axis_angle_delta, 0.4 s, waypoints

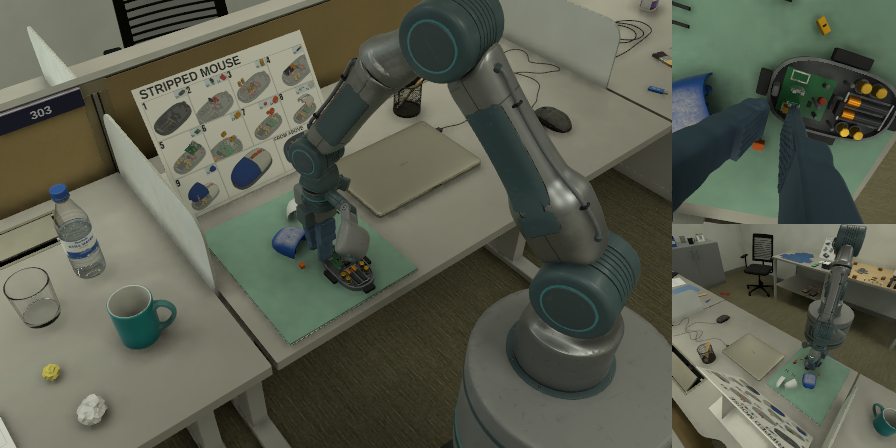R 493 151 39, -2 0 -100, -100 -1 2, 15. Base. Camera -283 645 981, 60 -41 -69, -58 -81 -3

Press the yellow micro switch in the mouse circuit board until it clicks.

position: 0.0 0.0 -1.0; rotation: 0.41 0.91 0.05 0.4
base: 0.0 0.1 0.0
